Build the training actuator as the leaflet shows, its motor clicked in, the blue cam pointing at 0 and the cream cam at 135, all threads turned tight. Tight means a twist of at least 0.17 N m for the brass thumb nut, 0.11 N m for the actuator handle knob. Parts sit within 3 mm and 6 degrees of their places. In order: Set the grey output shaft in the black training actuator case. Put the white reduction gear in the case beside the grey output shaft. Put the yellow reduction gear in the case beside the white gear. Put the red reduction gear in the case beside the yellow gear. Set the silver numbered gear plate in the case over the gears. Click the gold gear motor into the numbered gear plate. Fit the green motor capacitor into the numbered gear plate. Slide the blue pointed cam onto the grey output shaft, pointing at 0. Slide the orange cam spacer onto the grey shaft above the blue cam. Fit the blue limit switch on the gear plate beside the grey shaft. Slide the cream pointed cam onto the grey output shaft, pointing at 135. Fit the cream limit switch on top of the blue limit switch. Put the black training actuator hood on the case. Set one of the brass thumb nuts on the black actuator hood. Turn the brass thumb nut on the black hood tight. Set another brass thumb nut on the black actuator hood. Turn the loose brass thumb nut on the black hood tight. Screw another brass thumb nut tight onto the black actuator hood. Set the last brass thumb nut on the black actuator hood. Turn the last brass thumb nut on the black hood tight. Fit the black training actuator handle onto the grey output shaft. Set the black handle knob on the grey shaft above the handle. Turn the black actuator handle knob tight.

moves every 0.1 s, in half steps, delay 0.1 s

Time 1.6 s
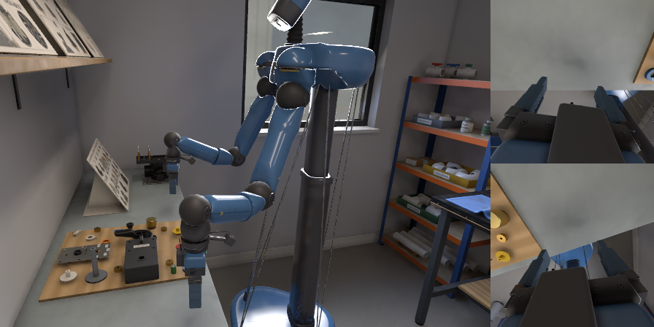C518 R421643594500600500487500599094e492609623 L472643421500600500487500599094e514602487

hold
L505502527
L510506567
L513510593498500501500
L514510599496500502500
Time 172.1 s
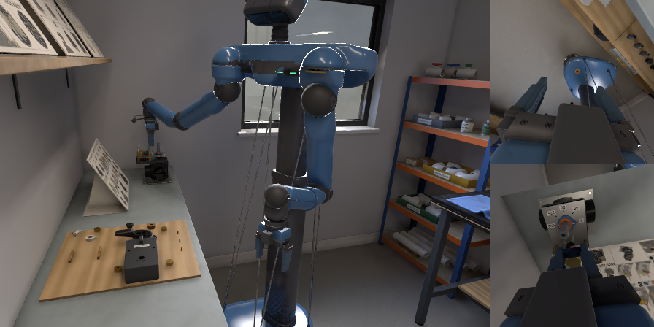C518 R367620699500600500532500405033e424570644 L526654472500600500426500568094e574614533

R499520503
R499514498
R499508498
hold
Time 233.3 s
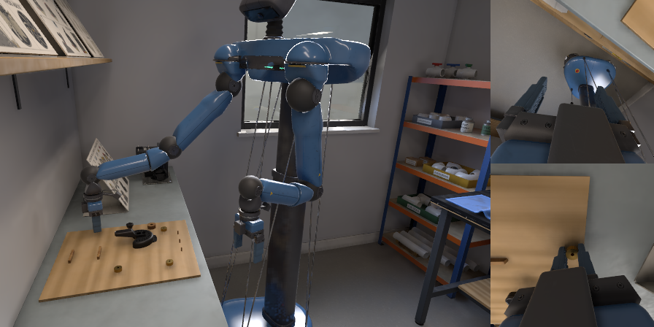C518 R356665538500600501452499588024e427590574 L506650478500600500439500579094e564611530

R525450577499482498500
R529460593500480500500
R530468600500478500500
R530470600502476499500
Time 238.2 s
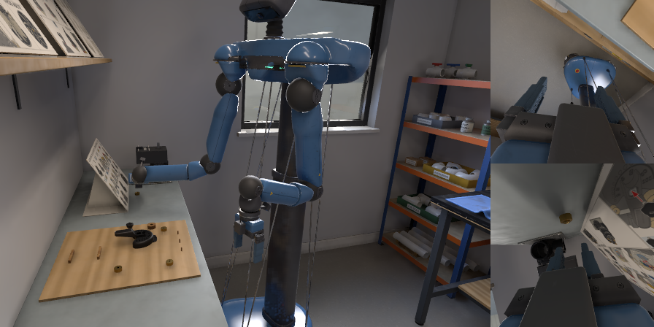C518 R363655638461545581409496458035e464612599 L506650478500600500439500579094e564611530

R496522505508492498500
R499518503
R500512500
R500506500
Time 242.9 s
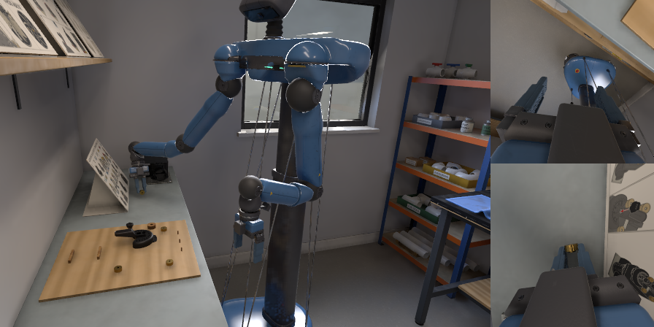C518 R370666633519591464412500452024e431595623 L506650478500600500439500579094e564611530

R500510500
R500518500
R500516500
R498512501
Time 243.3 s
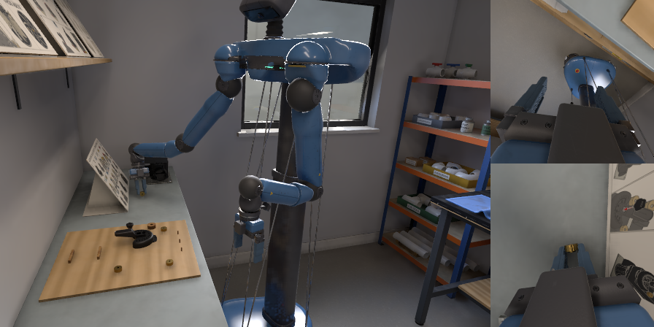C518 R370669633519591464412500452024e430594623 L506650478500600500439500579094e564611530

hold
hold
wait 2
R500502500500500500510
R500502500500500500506
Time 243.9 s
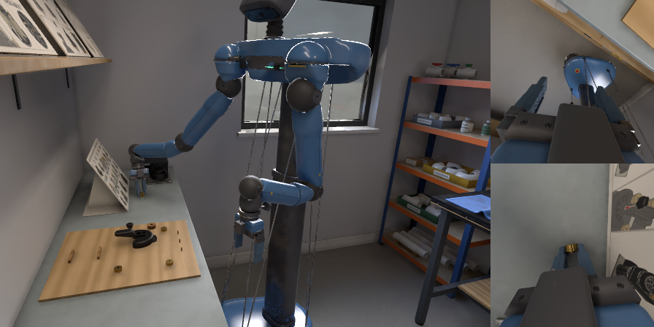C518 R370669633519591464412500452024e429593624 L506650478500600500439500579094e564611530

hold
hold
hold
hold
hold
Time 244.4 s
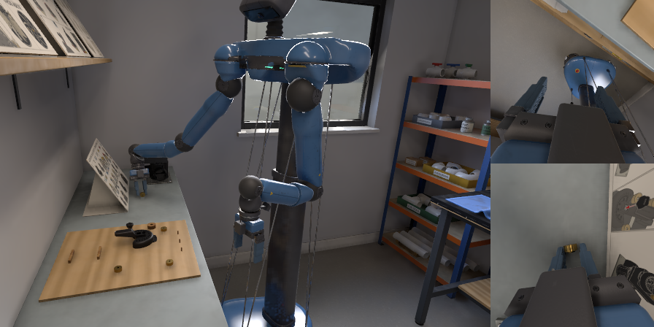C518 R370669633519591464412500452030e429593624 L506650478500600500439500579094e564611530

hold
R500500500514500509500
R500498500528500515500
R502496499533500516500
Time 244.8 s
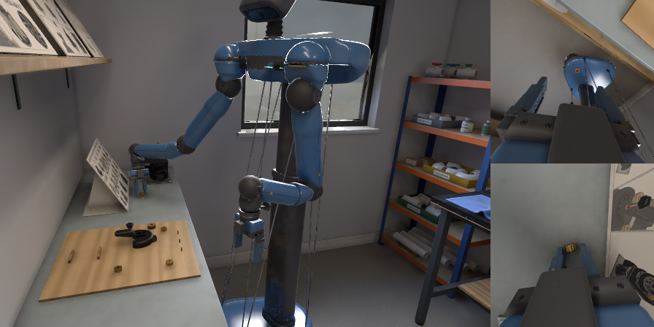C518 R370669634514596474412500452030e435598619 L506650478500600500439500579094e564611530

R502494499533500519500
R502496499533500519500
R500498500532500517500
R500498500532500517500
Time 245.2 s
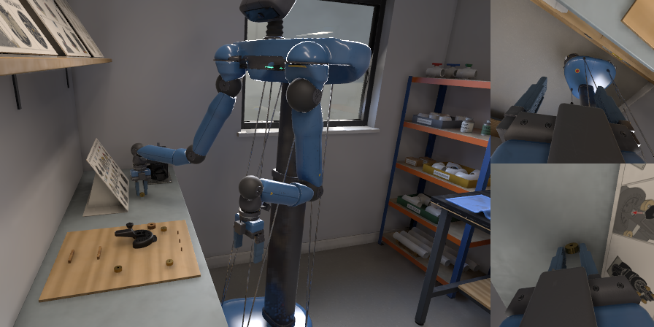C518 R370668633500600499412500452030e446606611 L506650478500600500439500579094e564611530

R500498500532500517500
R502498499532500517500
R502498499533500516500
R501498497534500518500
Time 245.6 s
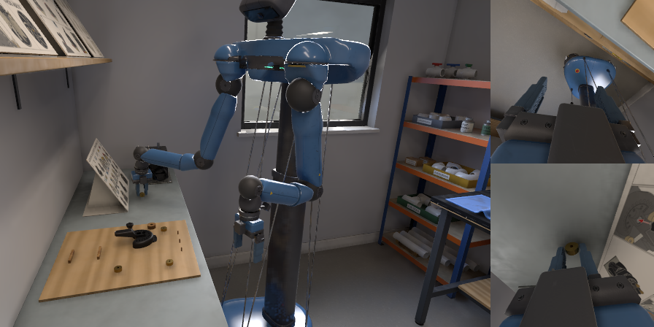C518 R370668633487596524412500452030e456610605 L506650478500600500439500579094e564611530

R501498497533500519500
R502498499532500517500
R500498500532500517500
R500500500532500517500
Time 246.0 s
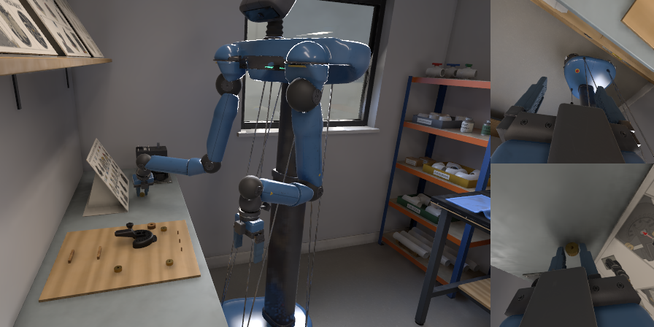C518 R370667633475585547412500452030e465612601 L506650478500600500439500579094e564611530

R502500499532500517500
R501498497533500519500
R501500497533500519500
R502500499533500516500
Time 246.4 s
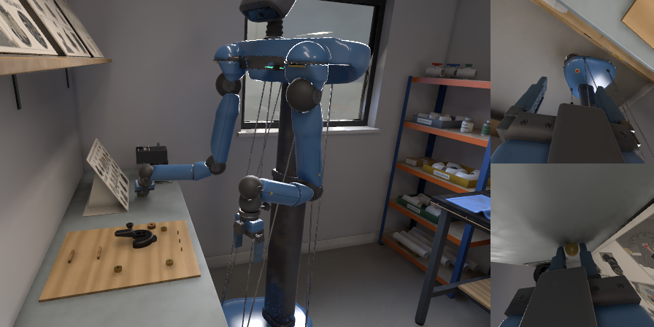C518 R370667632464566566412500452030e470613600 L506650478500600500439500579094e564611530

R502500499533500516500
R502500499533500519500
R502500499529500516500
R500500500519500510500
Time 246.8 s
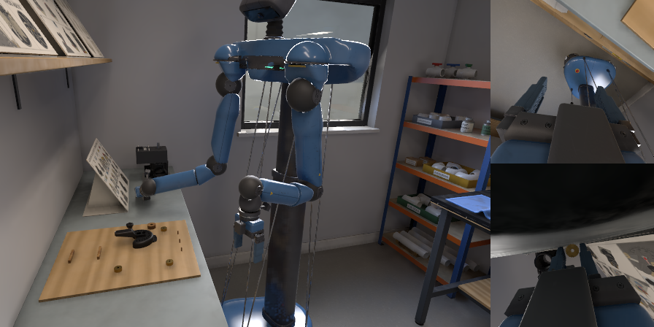C518 R371667632457544579412500452030e470613599 L506650478500600500439500579094e564611530

hold
hold
hold
R500498500500502500500
R499498503500504500471
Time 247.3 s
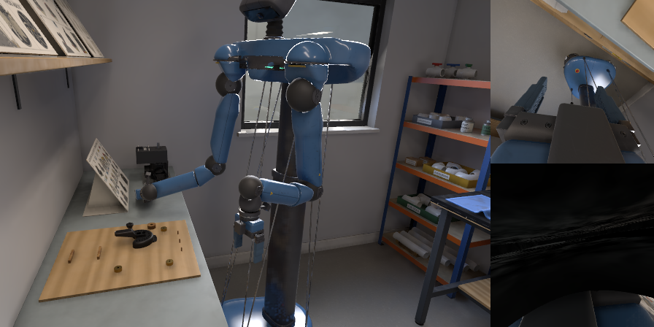C518 R371667632457540581412500453030e469613598 L506650478500600500439500579094e564611530

hold
hold
hold
hold
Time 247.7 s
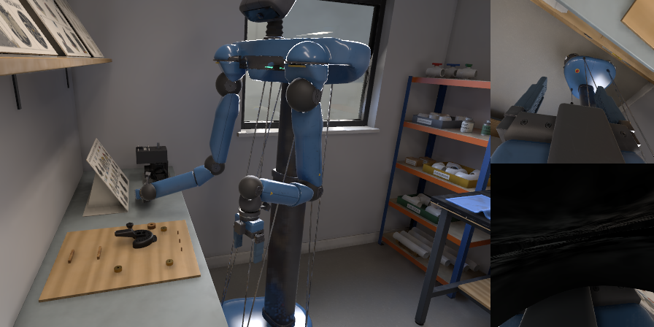C518 R371667633458540581411500454026e468613598 L506650478500600500439500579094e564611530

hold
hold
hold
R500484500
R500470500497500499500
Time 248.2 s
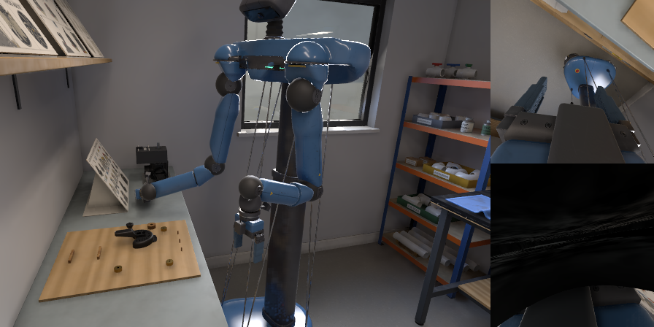C518 R371667633458540581411500454024e469613598 L506650478500600500439500579094e564611530

R502466504490508489500
R505468504482516478500
R505486504473524469500
R505504506468528465500
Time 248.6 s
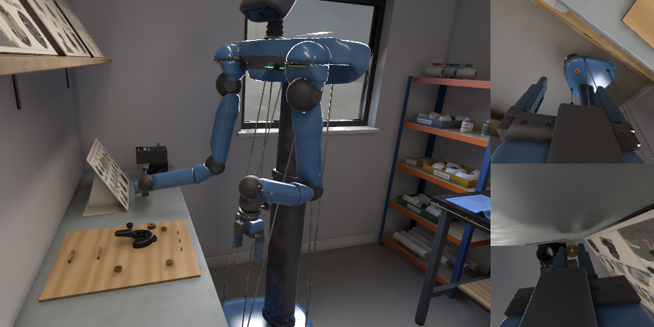C518 R371660633470553579408506461024e465612598 L507650478500600500439500579094e564611530

R503512505463524463500
R504514503457520466500
R504512500452516469500
R504510500449512472500
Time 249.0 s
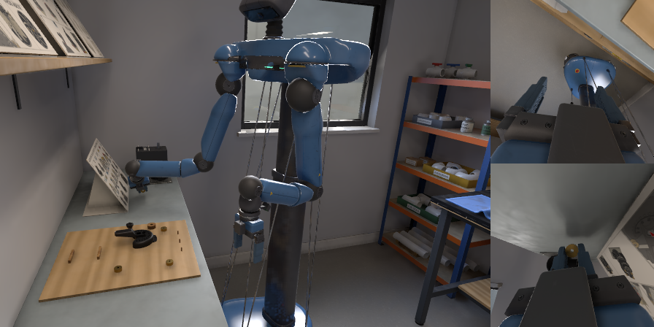C518 R372663634500579562406521473024e450608600 L506650478500600500439500579094e564611530

R502508499448508475500
R501508497448506478500
R498506496444504484500
R497506495443500490500
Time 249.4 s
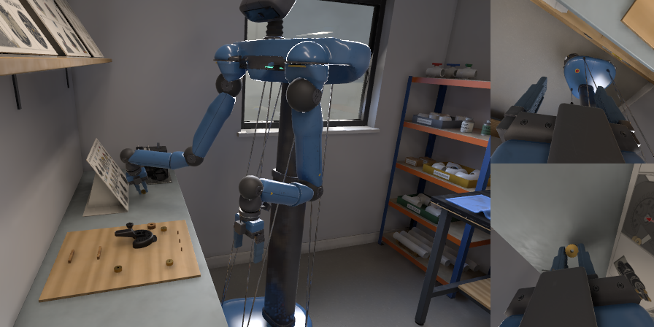C518 R373665634519595525409526469024e439603608 L506650478500600500439500579094e564611530

R495506496444496496500
R495502496444494500500
R495500496441492504500
R495500496446492506500
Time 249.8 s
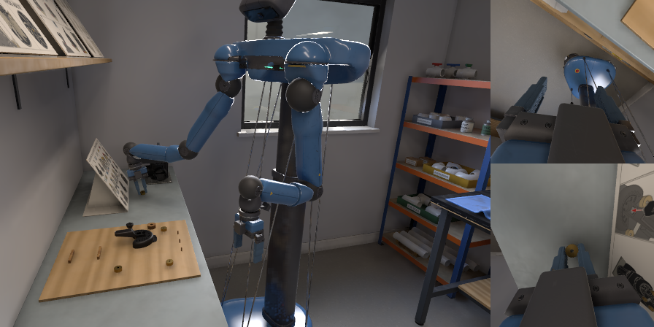C518 R371666633521596483411512456024e433598618 L506650478500600500439500579094e564611530

R496498497467496506500
R497498499
hold
hold
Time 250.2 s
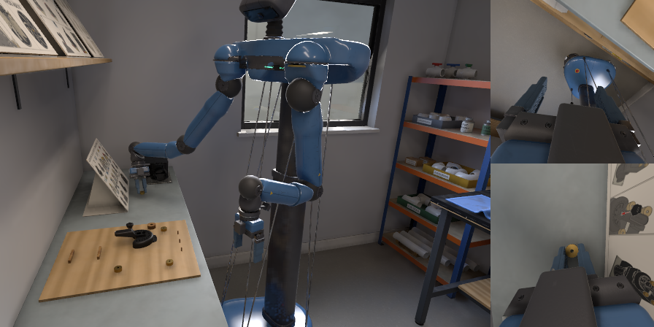C518 R371666632519591464412500453024e432596622 L506650478500600500439500579094e564611530

R502510499
R500520500
R500518500
R498510501
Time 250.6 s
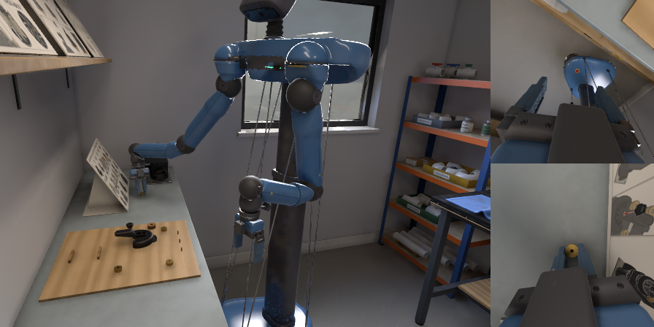C518 R371669632519592465412500453024e431595622 L506650478500600500439500579094e564611530

hold
hold
hold
hold
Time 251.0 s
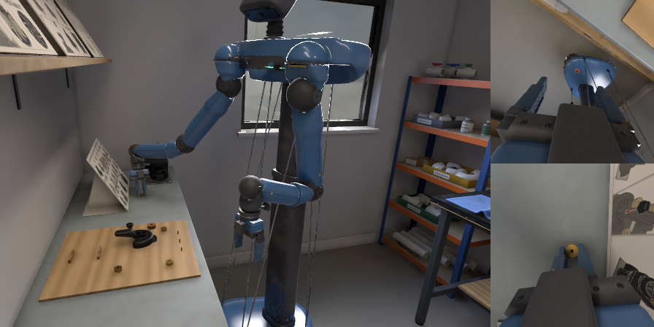C518 R371669632519592465412500453024e431595622 L506650478500600500439500579094e564611530

R502504499499500498513
hold
hold
hold
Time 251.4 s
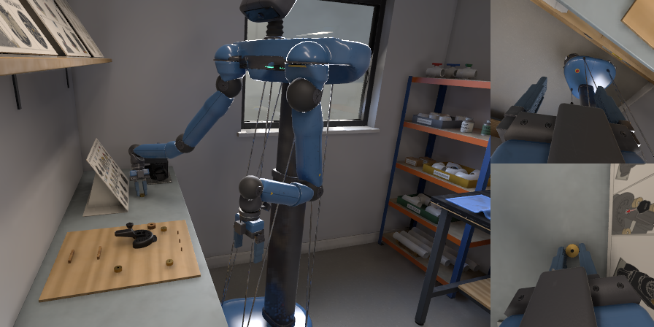C518 R371669632519591465412500453036e430594623 L507650478500600500439500579094e564611530

hold
hold
hold
hold
R496494497
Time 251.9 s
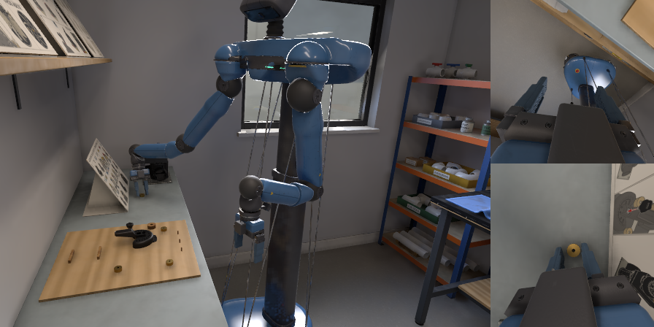C518 R371669632520591465412501453036e430594623 L507650478500600500439500579094e564611530

R496484497503502501503
R499472498511508503500
R501468497519516506500
R501480497528526510500
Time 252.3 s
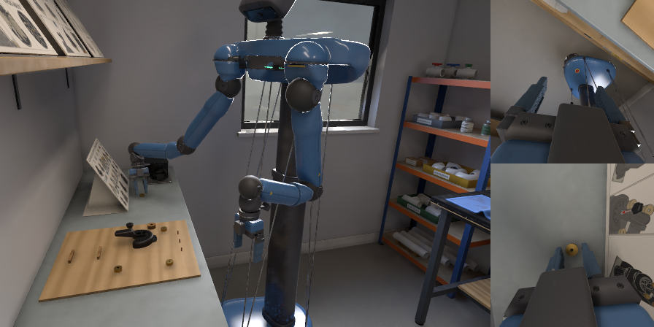C518 R370665632516594469410502457039e435599619 L506650478500600500439500579094e564611530

R501496497536532513500
R501506497539534514500
R499508498537532514500
R497504499523520508500
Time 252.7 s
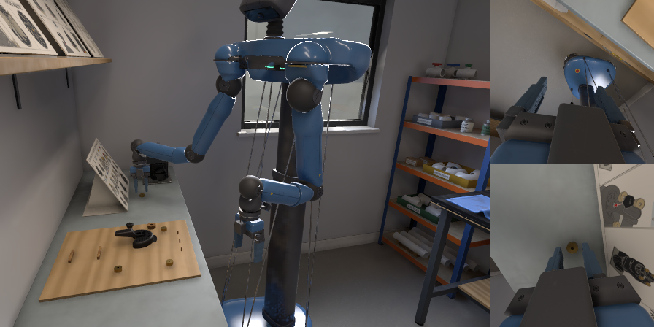C518 R371664631502600493402501480039e447606611 L507650478500600500439500579094e564611530

R498502501508506503500
R499500503
hold
R502504499
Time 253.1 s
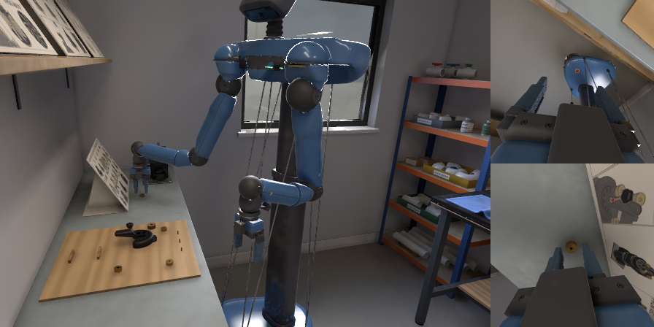C518 R370665632500600500401500486039e448607610 L506650478500600500439500579094e564611530

R504522500
R505538502499500498500
R503528501
hold
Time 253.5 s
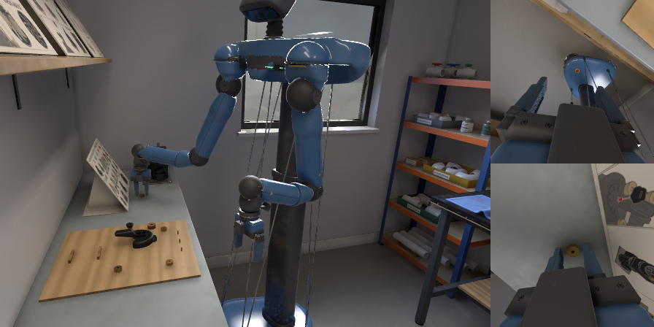C518 R371670632501600500401501486039e448607610 L506650478500600500439500579094e564611530

hold
R500498500500500500461
hold
hold
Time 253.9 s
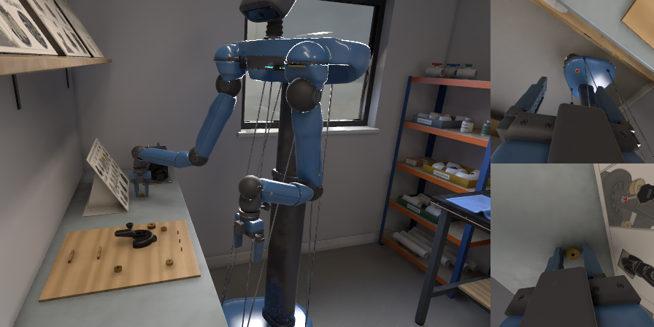C518 R371670632500600500401500486035e448607610 L506650478500600500439500579094e564611530

hold
hold
hold
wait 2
R500492500
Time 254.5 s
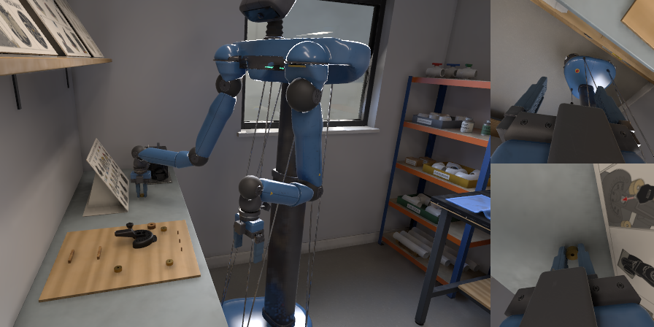C518 R371670632501600500401501486023e448606610 L506650478500600500439500579094e564611530

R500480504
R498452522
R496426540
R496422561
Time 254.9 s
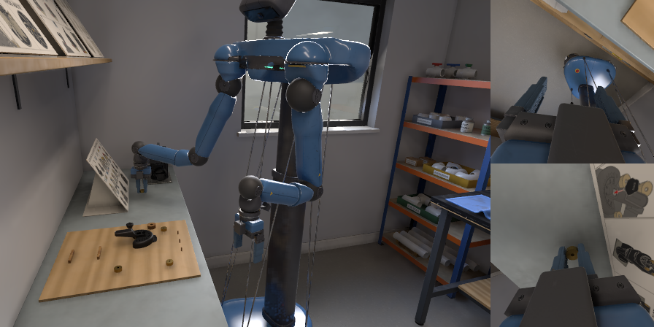C518 R370660636500600500401500486023e447606612 L506650478500600500439500579094e564611530

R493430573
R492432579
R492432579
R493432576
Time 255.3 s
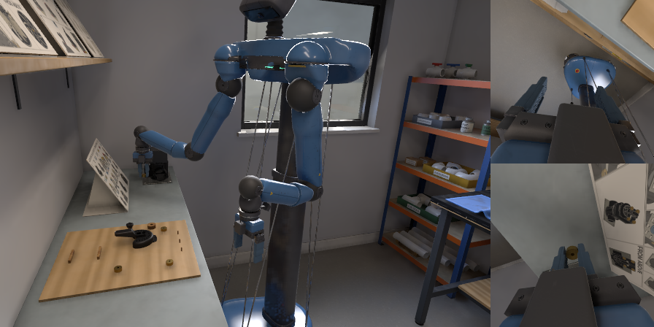C518 R369645653500600500401500486009e440601620 L506650478500600500439500579094e564611530

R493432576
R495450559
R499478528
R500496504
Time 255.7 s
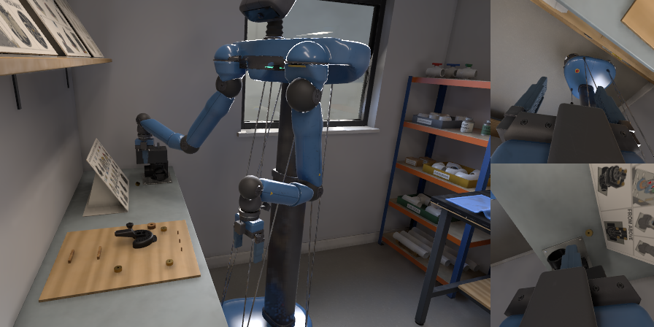C518 R368634666500600500401500486000e435596627 L506650478500600500439500579094e564611530

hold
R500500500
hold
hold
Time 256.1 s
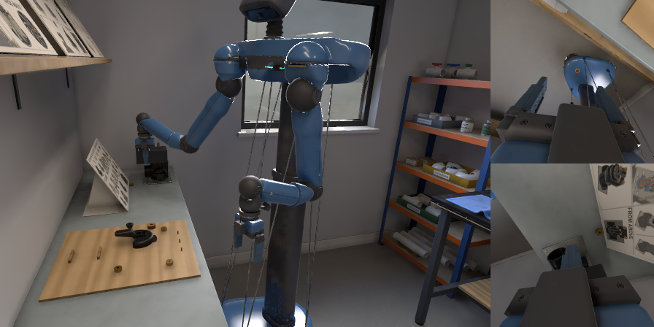C518 R368634665501600500401500486000e435596627 L506650478500600500439500579094e564611530

R500498500500500500539
hold
hold
hold
